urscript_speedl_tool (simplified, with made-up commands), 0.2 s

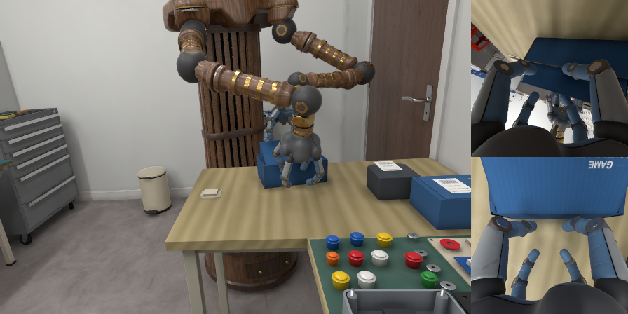R 173 376 933, -3 91 41, 76 29 -58, 76, tips 0 -48 179, 47 0 179, 0 48 179, -48 0 179. L 143 312 1121, -37 73 -57, 60 66 45, 77, tips 0 49 180, 47 0 179, 0 -48 179, -50 -2 180. Base. Camera 440, -2 31 95, 100 8 0

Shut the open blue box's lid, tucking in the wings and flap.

right: speedl(in_tool([0.001, 0.001, 0.000, 0.00, 0.00, 0.00]), a=5)
right: rq_move(156)
right: set_thumb([0.000, 0.000, 0.000])
right: set_index([0.000, 0.000, 0.000])
right: set_middle([0.000, 0.000, 0.000])
right: set_ring([0.000, 0.000, 0.000])
left: speedl(in_tool([0.002, 0.006, 0.006, 0.00, 0.00, 0.00]), a=5)
left: rq_move(156)
left: set_thumb([0.000, -0.005, -0.005])
left: set_index([0.000, 0.000, 0.000])
left: set_middle([0.000, 0.000, 0.000])
left: set_ring([0.006, 0.002, -0.005])
set_base([0.000, 0.000, 0.00])
